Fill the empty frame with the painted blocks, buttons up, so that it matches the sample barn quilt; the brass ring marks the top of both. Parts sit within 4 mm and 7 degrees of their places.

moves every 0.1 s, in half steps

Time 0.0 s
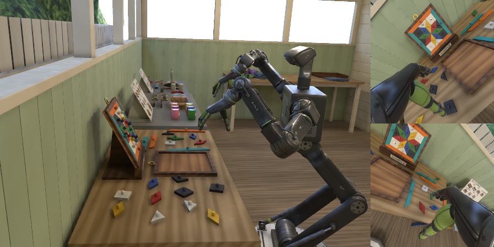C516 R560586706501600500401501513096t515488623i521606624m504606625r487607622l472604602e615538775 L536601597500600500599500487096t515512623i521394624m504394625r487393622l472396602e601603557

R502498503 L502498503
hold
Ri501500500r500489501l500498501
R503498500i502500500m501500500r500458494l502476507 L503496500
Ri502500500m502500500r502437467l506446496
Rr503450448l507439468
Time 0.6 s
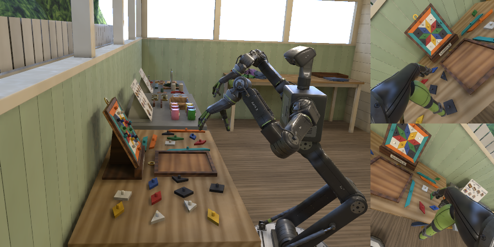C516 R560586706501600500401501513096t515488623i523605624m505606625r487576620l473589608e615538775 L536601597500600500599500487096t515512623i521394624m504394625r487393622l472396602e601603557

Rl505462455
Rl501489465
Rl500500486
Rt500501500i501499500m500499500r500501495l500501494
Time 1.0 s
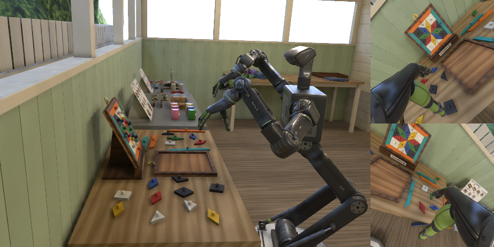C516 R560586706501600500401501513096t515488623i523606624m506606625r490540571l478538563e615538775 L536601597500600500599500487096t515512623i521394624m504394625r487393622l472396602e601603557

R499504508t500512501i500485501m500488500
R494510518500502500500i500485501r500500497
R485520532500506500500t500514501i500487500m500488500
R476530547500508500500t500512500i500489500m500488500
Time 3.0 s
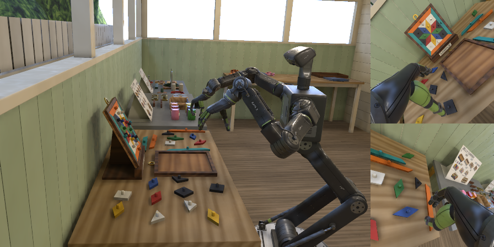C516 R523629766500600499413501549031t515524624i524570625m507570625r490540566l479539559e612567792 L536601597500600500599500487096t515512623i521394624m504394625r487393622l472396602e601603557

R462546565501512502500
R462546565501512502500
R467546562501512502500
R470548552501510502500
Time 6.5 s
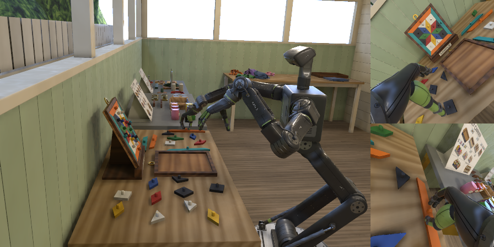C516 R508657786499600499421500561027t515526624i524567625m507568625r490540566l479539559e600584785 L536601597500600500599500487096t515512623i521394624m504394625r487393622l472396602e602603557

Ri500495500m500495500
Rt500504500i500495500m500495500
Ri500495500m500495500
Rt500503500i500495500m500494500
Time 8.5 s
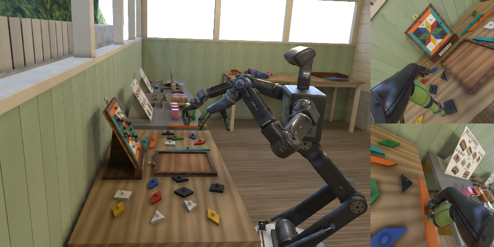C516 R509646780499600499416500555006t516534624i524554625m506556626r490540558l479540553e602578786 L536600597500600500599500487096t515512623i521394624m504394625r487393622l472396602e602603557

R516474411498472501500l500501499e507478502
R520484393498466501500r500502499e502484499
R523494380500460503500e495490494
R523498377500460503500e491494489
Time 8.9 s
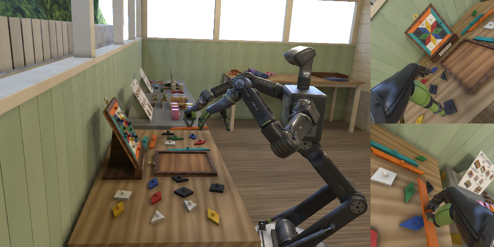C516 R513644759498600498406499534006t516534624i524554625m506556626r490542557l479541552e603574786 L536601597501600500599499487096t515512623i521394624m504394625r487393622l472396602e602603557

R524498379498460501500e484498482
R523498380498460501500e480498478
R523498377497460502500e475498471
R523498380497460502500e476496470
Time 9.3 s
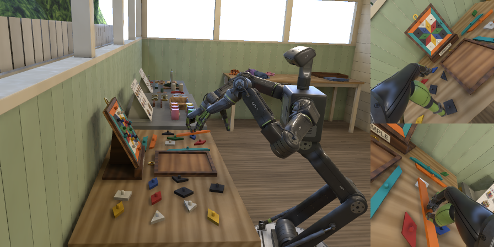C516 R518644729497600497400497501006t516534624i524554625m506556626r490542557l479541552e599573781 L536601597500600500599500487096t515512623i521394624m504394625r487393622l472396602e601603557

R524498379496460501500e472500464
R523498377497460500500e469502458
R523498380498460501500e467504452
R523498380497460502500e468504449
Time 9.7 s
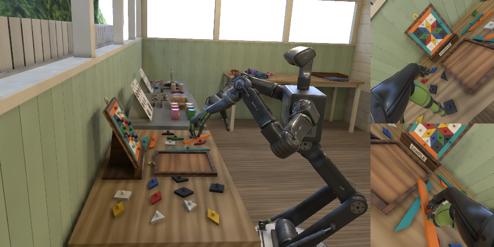C516 R523644702498600495405496470006t516534624i524554625m506556626r490542557l479541552e593573772 L536601597501600500599499487096t515512623i521394624m504394625r487393622l472396602e601603557

R523498380496460501500e467504442
R523498380496460501500
R524498379497460502500
R524496379497460502500
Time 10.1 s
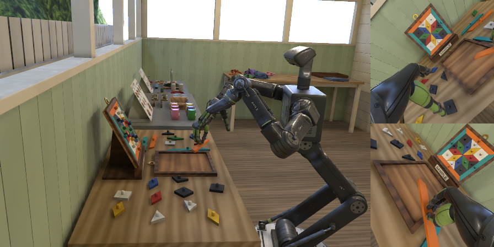C516 R528644675499600492418495443006t516534624i524554625m506556626r490542557l479541552e586575759 L536601597500600500599500487096t515512623i521394624m504394625r487393622l472396602e601603557

R524498382497460500500e475518426
R521498397497466500500e480518429
R518498410497470502500t499508498i499496499e484522434
R514498430497476502500t499507498i499497499r500500499l500501499
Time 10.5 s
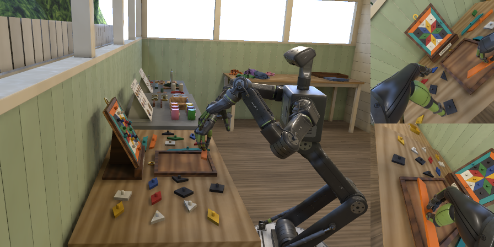C516 R532644653501600491435493424006t515534624i524554625m506556626r490542557l479541552e581579744 L536601597500600500599500487096t515512623i521394624m504394625r487393622l472396602e601603557

R512498450497482500500
R509498470499488498500
R506502482500494500500l500500501
R502510493
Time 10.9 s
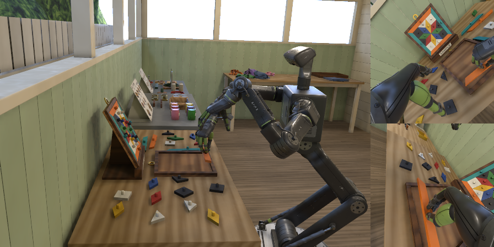C516 R533645646502600490441493419006t515534624i523554625m506556626r490542557l478542552e580583738 L536601597500600500599500487096t515512623i521394624m504394625r487393622l472396602e601603557

R503518500498500501500
R502516503
R502510503
hold
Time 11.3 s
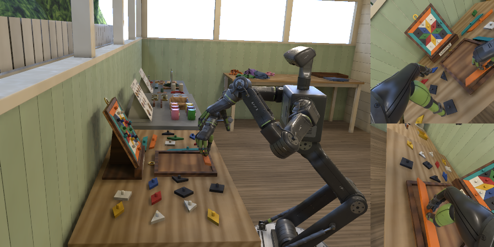C516 R533648646502599490441493420006t515534624i523554625m506556626r490542557l478542552e580585737 L536601597500600500599500487096t515512623i521394624m504394625r487393622l472396602e601603557

R503500500
hold
hold
hold
hold
hold
R502496503
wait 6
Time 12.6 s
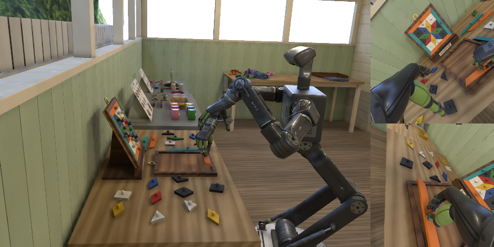C516 R533649646502599490441493420006t515534624i523554625m506556626r490542557l478542552e580585738 L536601597500600500599500487096t515512623i521394624m504394625r487393622l472396602e601603557

R506498501500496503500
R507498499501494504500
R507498499501496504500
R506498501501498504500
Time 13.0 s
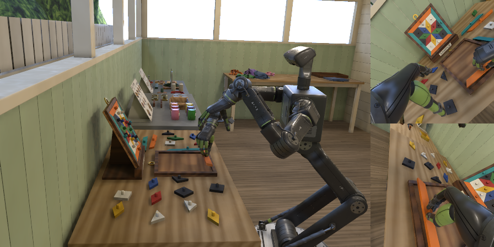C516 R534649646499600490444492418006t515534624i523554625m506556626r490542557l478542552e580585738 L536601597500600500599500487096t515512623i521394624m504394625r487393622l472396602e601603557

R504500502500498503500
R504502505
R505506506
R505508506
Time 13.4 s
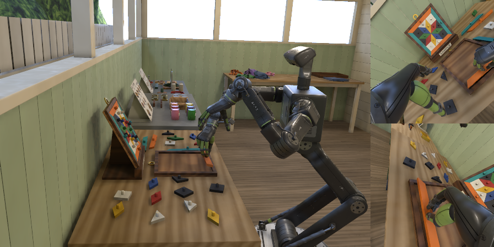C516 R534650647499600490444491417006t515534624i523554625m506556626r490542557l478542552e580585738 L536601597500600500599500487096t515512623i521394624m504394625r487393622l472396602e601603557

R506510508
R506510511
R506508508503500500500e500494497
R505508503507500499500
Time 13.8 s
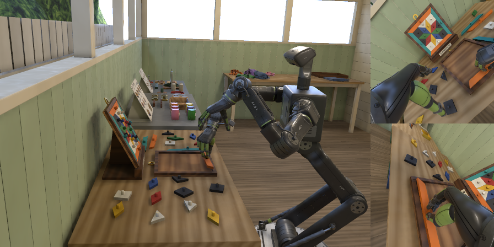C516 R535653648498600492445492417006t515534624i523554625m506556626r490542557l478542552e580586739 L536601597501600500599499487096t515512623i521394624m504394625r487393622l472396602e601603557

R503506498508500501500
R502508496510500503500
R505508496508500501500
R503506498506500501500e500512490
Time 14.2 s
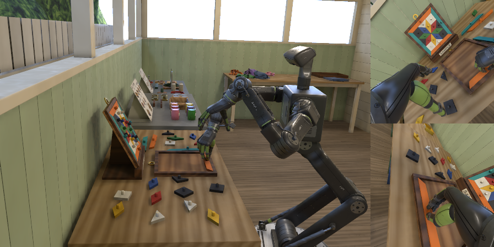C516 R535655647498600498444498417006t515534624i523554625m506556626r490542557l478542552e580585735 L536601597500600500599499487096t515512623i521394624m504394625r487393622l472396602e601603557

R503502500503500500500
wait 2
Rt499505499m500496499r500500501
Rt500502500i500499500m500499500r500500501
Rt500499500i500501500m500501500r500500499
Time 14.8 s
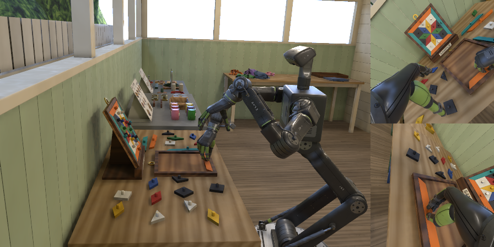C516 R535655647498600499444498417006t515534624i523554625m506556626r490542557l478542552e580586735 L536601597500600500599500487096t515512623i521394624m504394625r487393622l472396602e601603557

Rt500497500i500503500m500503500r500500499
Rt500495500i500505500m500505500
Rt500494500i500510500m500509499r500498503l500500502
Rt500498500i500508500m500507499r500498506l501497503
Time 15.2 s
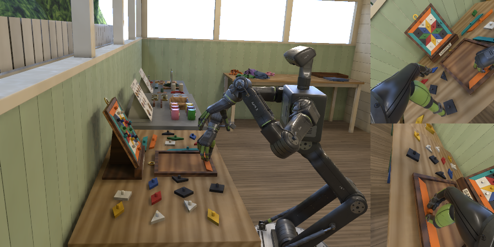C516 R535655647498600499445498417017t515529625i524560625m506562626r490542557l478542553e580586735 L536601597500600500599500487096t515512623i521394624m504394625r487393622l472396602e601603557

Rm500503499r500500505l500499503
R501498502r500500503
Rr500500502l500500502
Rr500500502
Rr500500502
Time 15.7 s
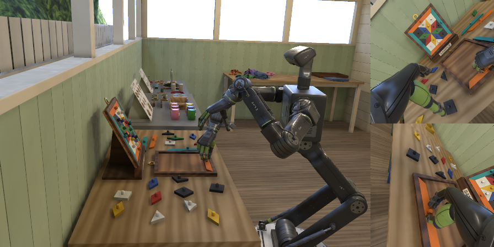C516 R535655647498600499444498417021t515529624i523565625m506565625r490541564l478540557e580586735 L536601597500600500599500487096t515512623i521394624m504394625r487393622l472396602e601603557

Rr500500502l500500502
R503494500t500495500i500505500m501505500
R503478500r500500502e501502504
R501460504500502500500l501499501e501500512
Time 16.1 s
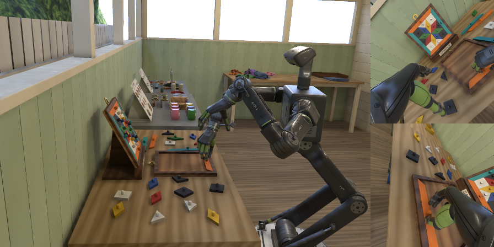C516 R535653647498600499444498417030t515525625i524569625m507569625r490541566l478540559e580586735 L536601597500600500599500487096t515512623i521394624m504394625r487393622l472396602e601603557

R494454518500510500500m500501500e501486514
R486456534500518500500
R476466554500530500500
R464476571499542498500
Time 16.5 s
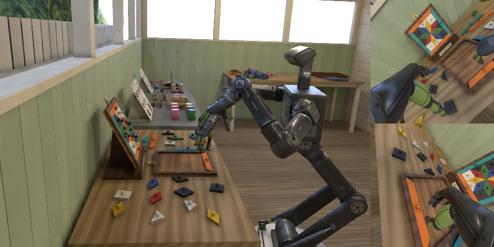C516 R530645656498600499430498428031t515524624i524570625m507570625r490541566l479539559e580582741 L536601597500600500599500487096t515512623i521394624m504394625r487393622l472396602e601603557

R458486586499550498500
R455494594500556497500
R453498598500558497500e508486529
R451498597500558500500e506486521
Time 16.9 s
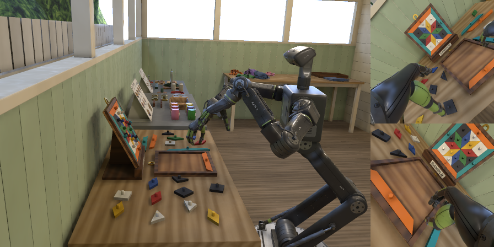C516 R520644677500600499407500463031t515524624i524570625m507570625r490541566l479539559e582578749 L536601597500600500599499487096t515512623i521394624m504394625r487393622l472396602e601603557

R457498587500552500500e505492516
R464500574500544500500
R473514557500534500500
R481530543500524500500
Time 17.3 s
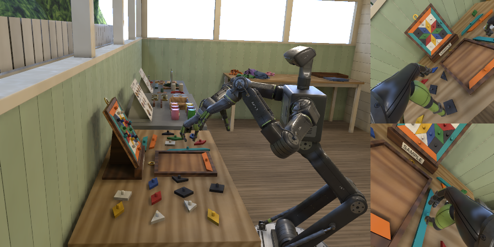C516 R512646691500600499400500493031t515524624i524570625m507570625r490541566l479539559e583578753 L536601597500600500599500487096t515512623i521394624m504394625r487393622l472396602e601603557

R489532529500516500500
R495526519500510500500
R499518508
R501510502
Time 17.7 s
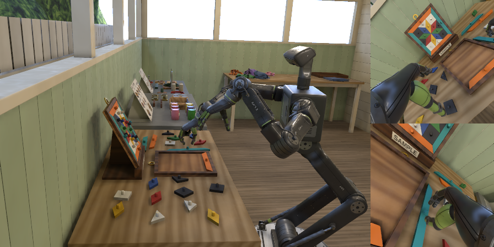C516 R510652694501600499400501500031t515524624i524570625m507570625r490541566l479539559e583582753 L536601597500600500599500487096t515512623i521394624m504394625r487393622l472396602e601603557

R503504500
hold
hold
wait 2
R502504503t500506500i500495500m500495500
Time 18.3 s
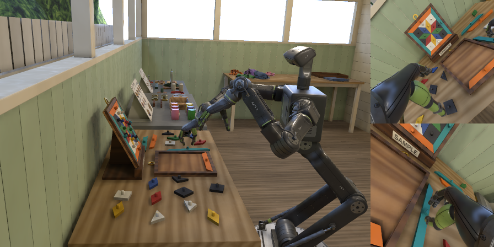C516 R511652694500600499400500499031t515524624i524570625m507570625r490541566l479539559e583582753 L536601597500600500599500487096t515512623i521394624m504394625r487393622l472396602e601603557

R501514504
R502522503i500495500m500495500
R503522500t500505500i500495500m500495500
R503516500t500504500i500495500m500495500e497502490
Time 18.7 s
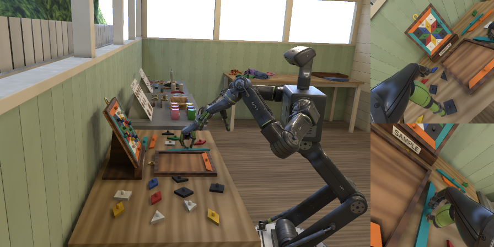C516 R510657694500600499400500499018t515530624i524564625m506564625r490541566l479539559e582585752 L536601597500600500599500487096t515512623i521394624m504394625r487393622l472396602e601603557

R501506502t500505500i500495500m500495500e498502494
Rt500505500i500495500m500495500e499504498
R502498503t500505500i500495500m500495500 Le500500500
Rt500500499i500495500m500499500
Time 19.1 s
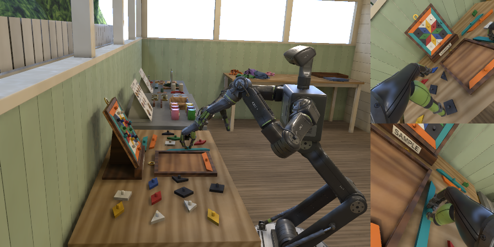C516 R510658694500600499400500499009t515535625i524558626m507558626r490541566l479539559e582585752 L536600597500600500599500487096t515512623i521394624m504394625r487393622l472396602e602603557

Rt500502499i500499499m500499499
Rt501507498i499497499m500497499r500500499
Rt501513497i499497498m499495498r500500497l500500498
Rt501510497l501500497
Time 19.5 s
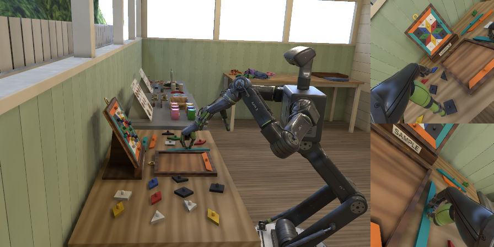C516 R510658695500600499400500499007t515536624i524557626m506558626r490541565l479539559e582586752 L536601597500600500599500487096t515512623i521394624m504394625r487393622l472396602e601603557

Ri499496498r500500497
Ri499495499m500495498r500500497l501501497
hold
R503494500r500500497l500500498
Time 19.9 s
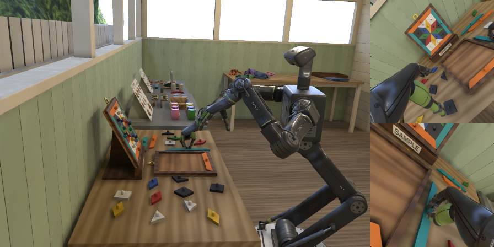C516 R510658694500600499400500499006t515536624i524557626m506557625r491540561l479540555e582586752 L536601597500600500599500487096t515512623i521394624m504394625r487393622l472396602e601603557

R503472500t501509497r500500497l500500498e499478496
R507450502501504502500t501510497l500500498e502468503
R532442498501522502500i499495498r499501497l500501498e504460502
R561448493500540500500e504460499
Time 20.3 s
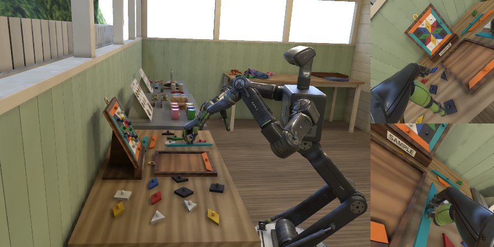C516 R515649694500600499401500511006t515536624i524556626m506557625r490541558l479540552e583579753 L536601597500600500599499487096t515512623i521394624m504394625r487393622l472396602e602603557

R577460491497550500500t500511497m500494498l500501499e501464489
R579470491498554501500m500494497r500501499l500501499e500470480
R562486495502542499500e497484477
R538494496500526497500r500501499l500501499
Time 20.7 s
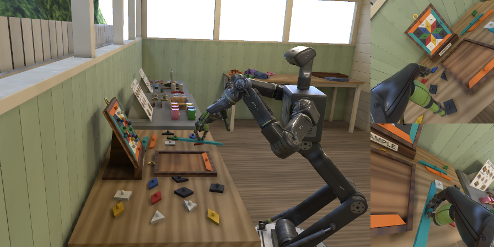C516 R528644692499600499409499540006t515536624i524556625m506557625r490542557l478541551e583573750 L536601597500600500599500487096t515512623i521394624m504394625r487393622l472396602e601603557

R517498499i499495498r500501499
R508500501500504500500
hold
hold
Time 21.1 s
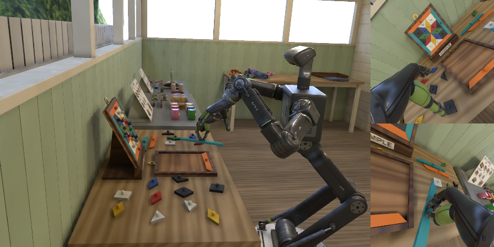C516 R530644692499600499411500546006t515536624i524556625m506557625r490543556l478542551e583573749 L536601597500600500599499487096t515512623i521394624m504394625r487393622l472396602e601603557

B500500501
B504504509
B512511524
B520518540
